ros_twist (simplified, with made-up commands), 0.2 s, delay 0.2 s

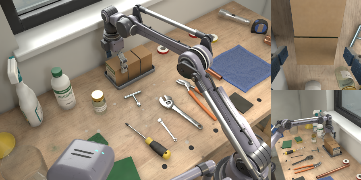R 622 61 969, -1 0 -100, -100 1 1, 106. Camera -151 469 1768, 57 -36 -74, -58 -82 -4

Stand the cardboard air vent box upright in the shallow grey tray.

twist: {linear: {x: -0.133, y: -0.004, z: 0.138}, angular: {x: 0.00, y: 0.00, z: 0.00}}
gripper: {position: 0.106}
